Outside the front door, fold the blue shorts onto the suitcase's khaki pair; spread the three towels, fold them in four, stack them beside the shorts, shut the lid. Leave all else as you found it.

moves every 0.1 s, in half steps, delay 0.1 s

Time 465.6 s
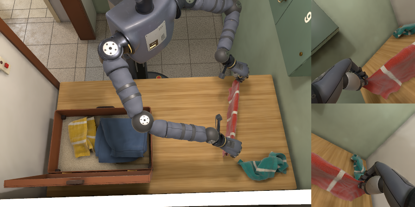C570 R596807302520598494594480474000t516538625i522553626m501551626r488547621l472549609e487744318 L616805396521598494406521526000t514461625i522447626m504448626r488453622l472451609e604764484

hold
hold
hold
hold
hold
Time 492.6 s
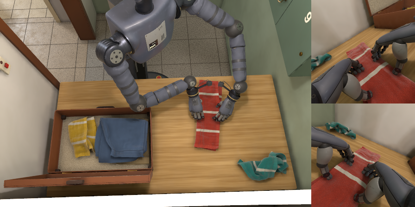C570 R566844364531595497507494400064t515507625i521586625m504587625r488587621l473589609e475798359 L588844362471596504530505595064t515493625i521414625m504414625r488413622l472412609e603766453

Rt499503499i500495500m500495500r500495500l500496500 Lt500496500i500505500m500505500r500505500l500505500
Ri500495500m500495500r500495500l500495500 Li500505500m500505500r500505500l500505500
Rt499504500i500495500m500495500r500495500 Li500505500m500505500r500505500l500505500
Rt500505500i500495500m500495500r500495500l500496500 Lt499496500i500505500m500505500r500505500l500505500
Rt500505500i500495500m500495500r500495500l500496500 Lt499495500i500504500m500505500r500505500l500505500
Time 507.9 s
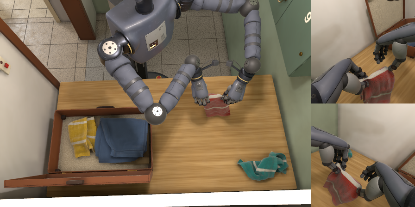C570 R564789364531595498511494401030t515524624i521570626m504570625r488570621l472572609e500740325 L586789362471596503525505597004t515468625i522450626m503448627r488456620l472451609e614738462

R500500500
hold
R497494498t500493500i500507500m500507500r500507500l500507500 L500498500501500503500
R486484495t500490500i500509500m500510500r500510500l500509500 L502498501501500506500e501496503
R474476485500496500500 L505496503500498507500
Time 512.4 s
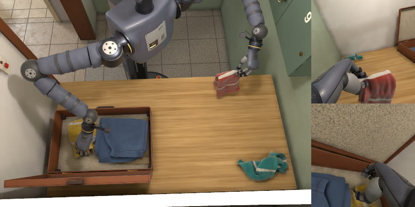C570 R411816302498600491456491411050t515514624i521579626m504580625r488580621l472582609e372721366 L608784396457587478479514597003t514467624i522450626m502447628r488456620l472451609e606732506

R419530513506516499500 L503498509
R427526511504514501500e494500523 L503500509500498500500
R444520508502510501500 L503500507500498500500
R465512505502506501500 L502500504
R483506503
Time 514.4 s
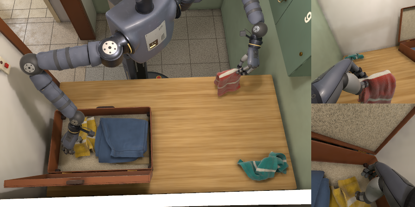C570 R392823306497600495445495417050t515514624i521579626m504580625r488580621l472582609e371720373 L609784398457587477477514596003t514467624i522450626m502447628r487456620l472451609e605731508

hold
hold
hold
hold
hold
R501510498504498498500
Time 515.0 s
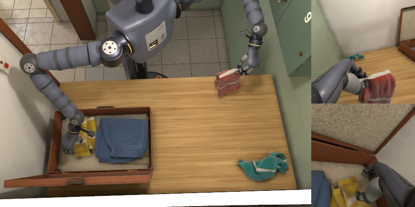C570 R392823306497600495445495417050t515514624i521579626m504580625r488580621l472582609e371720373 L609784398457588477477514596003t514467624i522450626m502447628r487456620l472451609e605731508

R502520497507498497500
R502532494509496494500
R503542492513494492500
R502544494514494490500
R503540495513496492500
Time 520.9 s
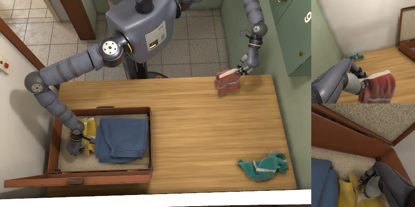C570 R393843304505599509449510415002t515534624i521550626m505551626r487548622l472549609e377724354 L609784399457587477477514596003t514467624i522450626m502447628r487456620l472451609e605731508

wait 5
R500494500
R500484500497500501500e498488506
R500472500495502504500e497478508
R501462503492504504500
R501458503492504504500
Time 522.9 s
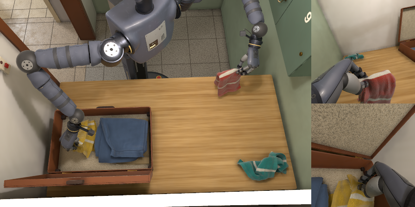C570 R392813304495599490444489418001t515534624i522550626m505552627r487547622l472549609e372711373 L609784398457587477477514596003t514467624i522450626m502447628r487456620l472451609e605731508

R498436499487504505500
R499432497488504504500
R501428496488504504500
R501424496489504502500
R499422494489504502500
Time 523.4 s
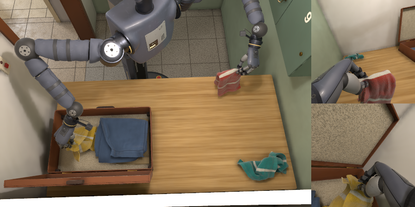C570 R392795303490597479442477422001t515535624i522550626m505552627r487547622l472549609e371705383 L609784398457588477477514596003t514467624i522450626m502447628r487456620l472451609e605731508

R499422494487504501500
R502422494487504501500
R502420494487504501500
R500422493486504503500
R502434494489502502500e504500529
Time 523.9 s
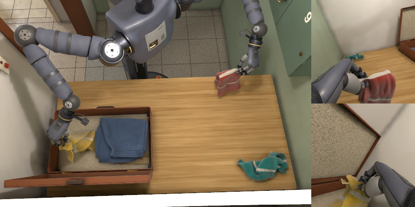C570 R392773301488594469440468427001t515535624i522550626m505552627r487547622l472549609e373698393 L609784398457588477477514596003t514467624i522450626m502447628r487456620l472451609e605731508

R503448495492500502500e501506527
R502454497492500502500e489552531
R502458497492500502500e474620538
R502462497493498500500e477664528
R502466497493498500500e489642512
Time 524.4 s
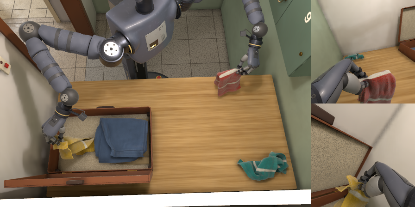C570 R393758299486591460440460431001t515535624i522550626m505552627r487547622l472549609e371709403 L609784398457587477477514596003t514467624i522450626m502447628r487456620l472451609e605731508

R505466496493496500500e499588502
R508462496494496501500e501536496
R509444497492496502500
R511430495487494501500
R511422495484492502500e500508493
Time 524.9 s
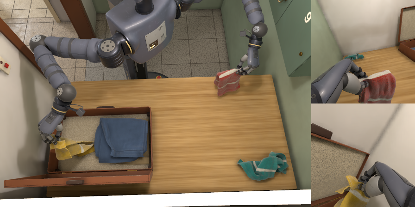C570 R394747298487588454442456432001t515535624i522550626m505552627r487547622l472549609e370729404 L609784398457588477477514596003t514467624i522450626m502447628r487456620l472451609e605731508

R510422492484492502500e498532482
R511422491484492502500e500550461
R511424491484494502500e500546454
R509438494487494501500e501526462
R507454497490496500500
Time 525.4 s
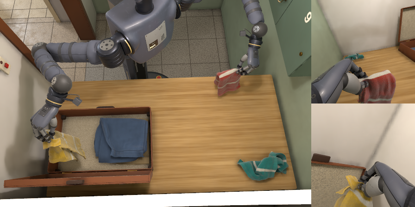C570 R397726295489580442447446435000t515535624i522550626m505552627r487547622l472549609e370737397 L608784398457588477477514596003t514467624i522450626m502447628r487456620l472451609e605731508

R503476499
hold
R500500500
hold
hold
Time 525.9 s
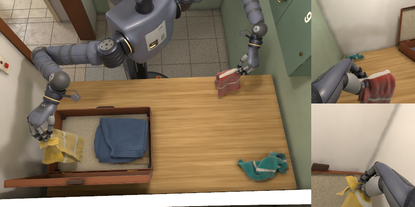C570 R398719295490578438449443436000t515536624i522550626m505552627r487547622l472549609e370738394 L609784398457587477477514596003t514467624i522450626m502447628r487456620l472451609e605731508

hold
hold
hold
hold
hold
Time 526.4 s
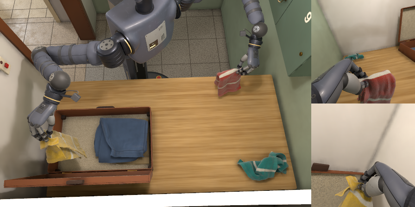C570 R398720295490578438449443436000t515536624i522550626m505552627r487547622l472549609e370738394 L609784398457587477477514596003t514467624i522450626m502447628r487456620l472451609e605731508

hold
hold
hold
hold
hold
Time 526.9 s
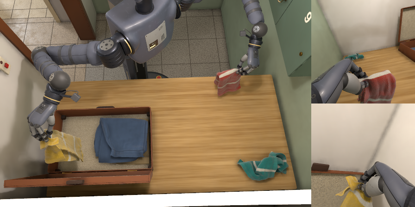C570 R398720295490578438449443436000t515536624i522550626m505552627r487547622l472549609e370738394 L609784398457588477477514596003t514467624i522450626m502447628r487456620l472451609e605731508

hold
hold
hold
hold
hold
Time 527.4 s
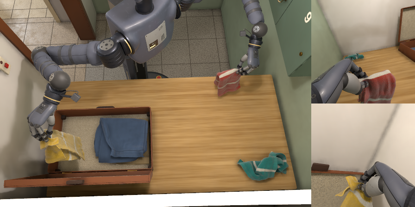C570 R398720295490578438448443436000t515536624i522550626m505552627r487547622l472549609e370738394 L609784398457588477477514596003t514467624i522450626m502447628r487456620l472451609e605731508

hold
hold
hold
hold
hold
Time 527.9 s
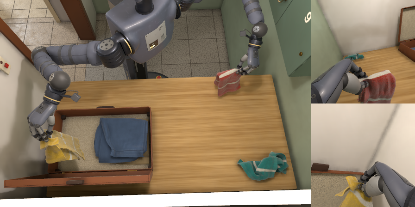C570 R398720295490578438448443436000t515536624i522550626m505552627r487547622l472549609e370738394 L609784398457588477477514596003t514467624i522450626m502447628r487456620l472451609e605731508

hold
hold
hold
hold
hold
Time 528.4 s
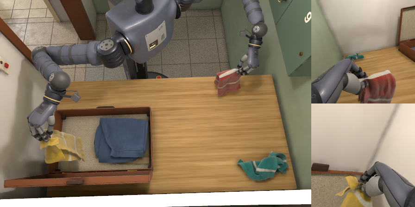C570 R398720295490578438449443436000t515536624i522550626m505552627r487547622l472549609e370738394 L609784398457588477477514596003t514467624i522450626m502447628r487456620l472451609e605731508

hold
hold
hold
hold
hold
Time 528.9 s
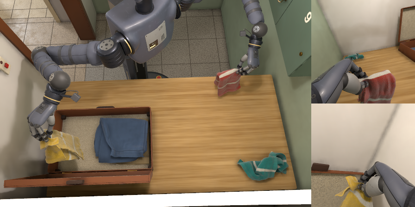C570 R398720295490578438449443436000t515536624i522550626m505552627r487547622l472549609e370738394 L609784398457588477477514596003t514467624i522450626m502447628r487456620l472451609e605731508

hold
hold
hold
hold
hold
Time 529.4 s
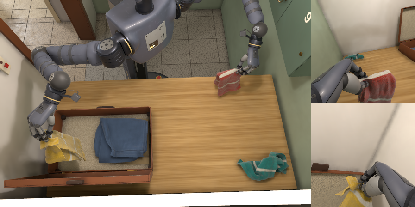C570 R398720295490578438449443436000t515536624i522550626m505552627r487547622l472549609e370738394 L609784398457588477477514596003t514467624i522450626m502447628r487456620l472451609e605731508

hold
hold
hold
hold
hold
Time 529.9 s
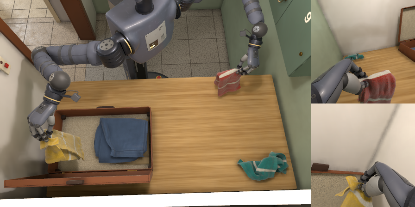C570 R398720295490578438449443436000t515536624i522550626m505552627r487547622l472549609e370738394 L609784398457588477477514596003t514467624i522450626m502447628r487456620l472451609e605731508

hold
R513496499500492500500
R528492497500484500500
R545488494500476500500
R556484492500470500500
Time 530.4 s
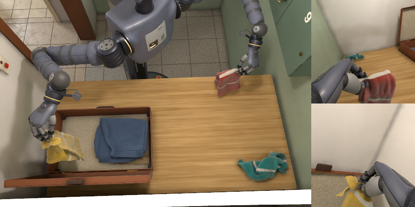C570 R401719294494578438452443433000t515536624i522550626m505552627r487547622l472549609e370738393 L609784398457588477477514596003t514467624i522450626m502447628r487456620l472451609e605731508

R563482492500468500500
R563484492500466500500
R563484492500466500500
R562486494500466500500e501504469
R562490494500466500500
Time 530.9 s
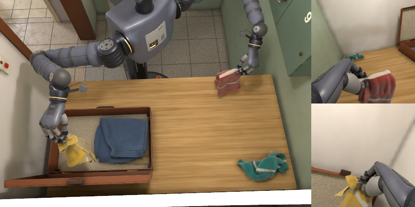C570 R418715292512578439474443422000t516535624i522550626m505551627r487547622l472549609e369737387 L609784398457588477477514596003t514467624i522450626m502447628r487456620l472451609e605731508

R561494495498466499500
R562496498498466499500
R562496498500468500500
R562496498500468500500
R564498498500466500500
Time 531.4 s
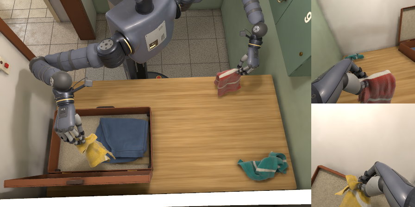C570 R436713292530578445499442418000t516536624i522550626m505551627r487547622l472549609e370737379 L609784398457588477477514596003t514467624i522450626m502447628r487456620l472451609e605731508

R564498498500466500500e507500461
R563498496501466498500
R562496498500466500500
R562498498500468500500
R560498500500468500500
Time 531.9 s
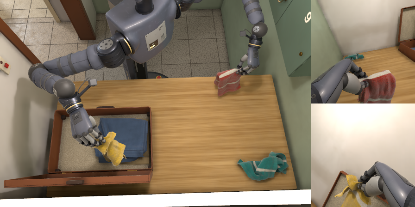C570 R454712291546578457525443422000t517536624i522550626m505550627r487547622l472549609e372735369 L609784398457588477477514596003t514467624i522450626m502447628r487456620l472451609e605731508

R559498501500466500500
R559500506499466502500
R556500506499468502500
R556500506501468503500
R557500509499466504500
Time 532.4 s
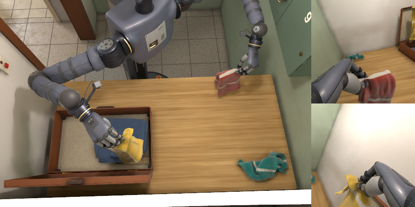C570 R470712293556579473548443433000t517536624i522550626m505550626r487547622l472549609e375732358 L609784398457588477477514596003t514467624i522450626m502447628r487456620l472451609e605731508

R557502509499466504500
R555502508499468502500
R556502506499468502500
R557500509499466504500
R557502509499466504500
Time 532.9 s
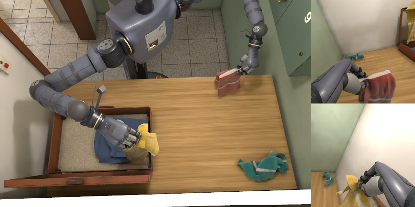C570 R486713295559580490567444451000t518536624i522550626m505549626r487547622l472549609e382729346 L609784398457588477477514596003t514467624i522450626m502447628r487456620l472451609e605731508

R557504509501468503500
R551510510498468503500
R546518514498468503500
R539528517497468505500
R534536521494468506500
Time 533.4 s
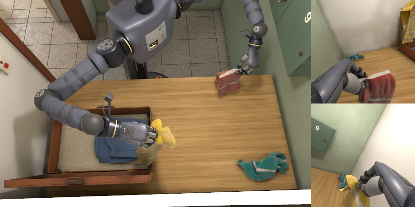C570 R500715299556582507581447475000t518536624i522550626m505549626r487547622l472549609e391724333 L609784398457588477477514596003t514467624i522450626m502447628r487456620l472451609e605731508

R531538521494468506500
R530542523494468506500
R530544523495468504500
R529542522495468504500
R524534518495474504500
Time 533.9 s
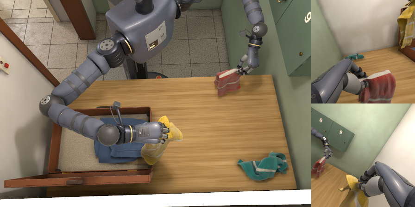C570 R509726305548586519587450503000t518536624i522550626m505549626r487547622l472549609e398723327 L609784398457588477477514596003t514467624i522450626m502447628r487456620l472451609e605731508

R517524514495482504500
R507512507498490503500
hold
hold
hold
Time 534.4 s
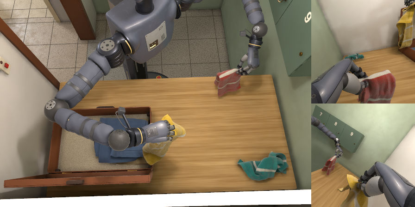C570 R513732308543588523587453518000t519536624i522550626m505548626r487547622l472549609e403722323 L609784398457587477477514596003t514467624i522450626m502447628r487456620l472451609e605731508

hold
hold
hold
hold
hold
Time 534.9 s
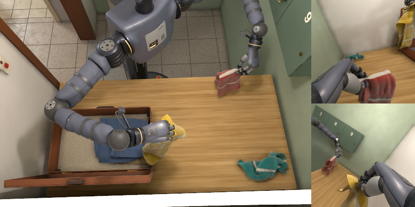C570 R513732308543588523587453517000t519536624i522550626m505548626r487547622l472549609e403722323 L609784398457587477477514596003t514467624i522450626m502447628r488456620l472451609e605731508

hold
hold
hold
hold
hold
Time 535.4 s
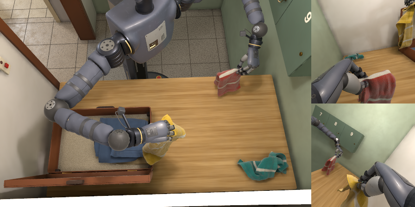C570 R512732308543588523587453517000t519536624i522550626m505548626r487547622l472549609e403722323 L609784398457587477477514596003t514467624i522450626m502447628r487456620l472451609e605731508

hold
R503500499
R510500492498496499500
R520500482497492501500e532488481
R533502469496486502500e549484470
R544502460494482501500
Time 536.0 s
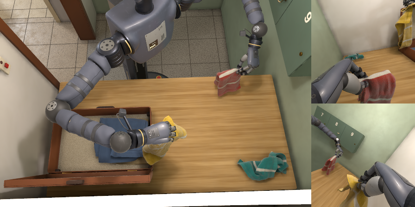C570 R514732306542588523586453520000t519536624i522550626m505548626r487547622l472549609e406721321 L608784399457588477477514596003t514467624i522450626m502447628r487456620l472451609e605731508

R547508459493480503500
R545512465493482503500
R539524478494484501500
R536536490496486502500
R533546498496488502500
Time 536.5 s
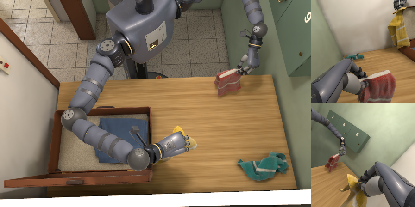C570 R526735297536590525582456537000t519537624i522551626m505548626r487547622l472549609e424720312 L609784398457588477477514596003t514467624i522450626m502447628r487456620l472451609e605731508

R532552502494490501500e530508491
R530554506494490501500e530510491
R530552508494490501500e529512493
R530552516497492501500e529514493
R531548521497496501500
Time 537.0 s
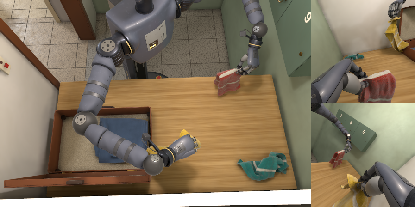C570 R535749298532591525579459547000t519537624i522551626m505548626r487547622l472549609e434723309 L609784398457588477477514596003t514467624i522450626m502447628r487456620l472451609e605731508

R530548523497498501500
R531548526497496501500
R531548528
R531548528499498502500
R531548526499496502500
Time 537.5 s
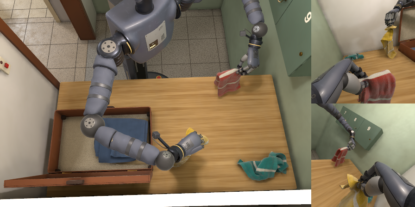C570 R543762304531592525577461550000t519537624i522551626m505548626r487547622l472549609e440727308 L609784398457588477477514596003t514467624i522450626m502447628r487456620l472451609e605731508

R531546526e528514497
R533546527497498501500e528508497
R531546528497498501500
R531546528497496501500
R531546528
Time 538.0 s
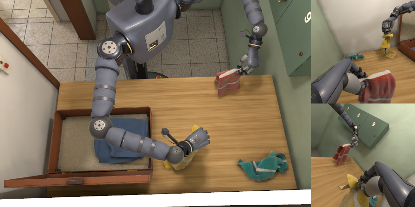C570 R552776311529593524576462553000t519537624i522551626m505548626r487547622l472549609e447731308 L609784398457587477477514596003t514467624i522450626m502447628r487456620l472451609e605732508

R533546527
R531542526497500501500
R519526518
hold
hold
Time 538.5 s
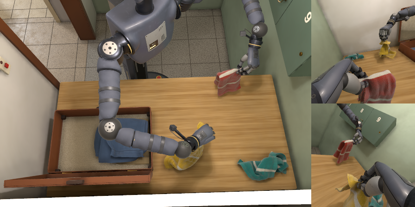C570 R560787318528593524576463554000t519537624i522551626m505548626r487547622l472549609e454737308 L609784398457588477477514596003t514467624i522450626m502447628r487456620l472451609e605732508

hold
hold
hold
R515518513
R529536525e531514504
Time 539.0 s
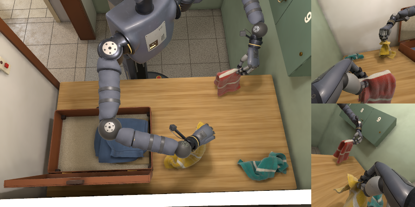C570 R560787318528593523576463554000t519537624i522551626m505548626r487547622l472549609e454737308 L609784398457588477477514596003t514467624i522450626m502447628r487456620l472451609e605732508

R535546531e537516506
R536544529497500501500
R536546529
R533544530497500501500
R534544528
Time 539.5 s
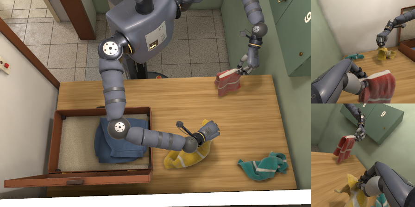C570 R569798325528593523576464555000t519537624i522551626m505548626r487547622l472549609e463742310 L609784398457587477477514596003t514467624i522450626m502447628r488456620l472451609e605731508

R533544530497500501500
R534544528
R536544529498498499500e538522519
R535542531498498499500
R535542531497500501500
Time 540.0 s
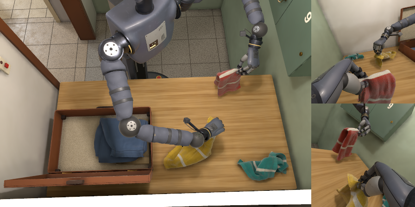C570 R578810333528594521576465556000t519537624i522551626m505548626r487547622l472549609e474749314 L609784398457588477477514596003t514467624i522450626m502447628r487456620l472451609e605731508

R535542531
R536540532
R536540532499500502500
R536540532
R536540532497500501500
